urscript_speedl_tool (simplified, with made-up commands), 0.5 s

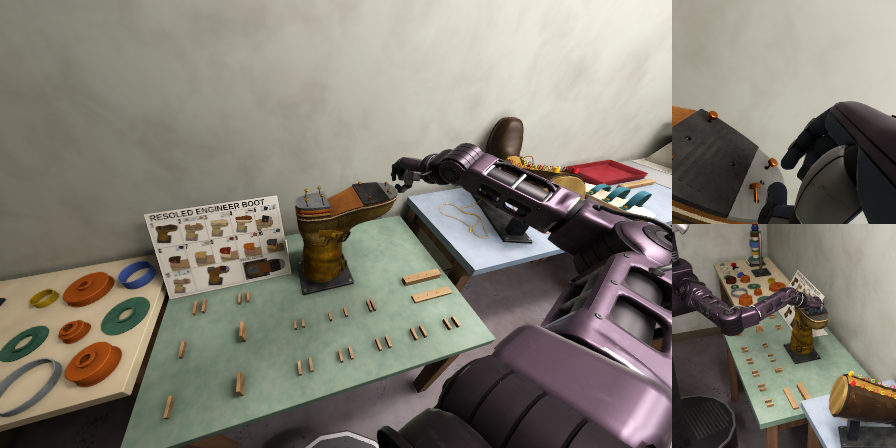R 162 322 542, -28 92 29, -20 -35 92, 6, tips 15 26 91, 15 53 92, 5 36 62, -8 34 55, -18 33 50. Base. Camera 682, 0 65 76, 100 0 0

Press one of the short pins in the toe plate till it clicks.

speedl(in_tool([0.002, -0.002, -0.008, -0.34, -0.34, -0.11]), a=5)
rq_move(235)
set_thumb([0.000, 0.000, 0.000])
set_index([0.000, 0.000, 0.000])
set_middle([0.000, 0.000, 0.000])
set_ring([0.000, 0.000, 0.000])
set_little([0.000, 0.000, 0.000])
set_base([0.000, 0.000, 0.000])
